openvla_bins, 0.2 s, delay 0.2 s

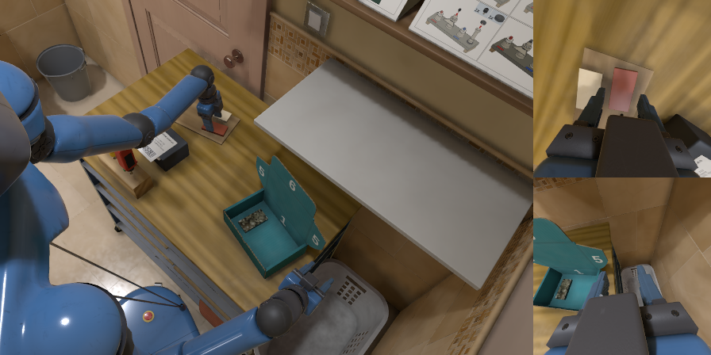R 132 248 1040, 52 -19 83, 73 60 -32, 52. L -194 -207 1510, 6 52 85, -36 81 -47, 59. Base. Camera 1241, 7 -52 -85

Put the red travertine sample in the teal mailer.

128 128 128 128 128 128 142 128 130 133 128 128 128 101 128 128 128
